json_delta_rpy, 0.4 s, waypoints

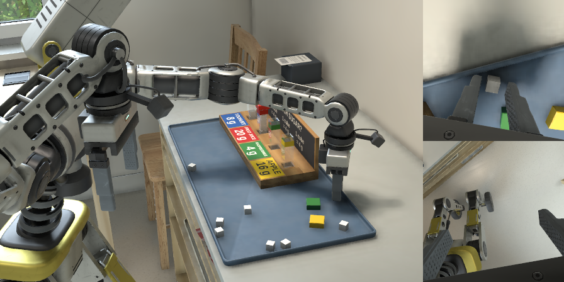R 260 -292 1177, 0 0 -100, 0 -100 0, 110. L 605 189 881, -1 0 -100, -11 -99 0, 32. Base. Camera 548 -1032 1624, -17 88 -45, 99 16 -6

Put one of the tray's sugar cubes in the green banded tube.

{"right": {"position": {"x": 0.4, "y": 0.2, "z": -0.3}}, "left": {"position": {"x": 0.2, "y": 1.4, "z": 0.7}, "rotation": {"roll": 0.0, "pitch": -0.2, "yaw": 0.1}, "grip": 0.11}, "base": {"forward": -0.2, "left": 0.0, "turn_left": 0.0}}
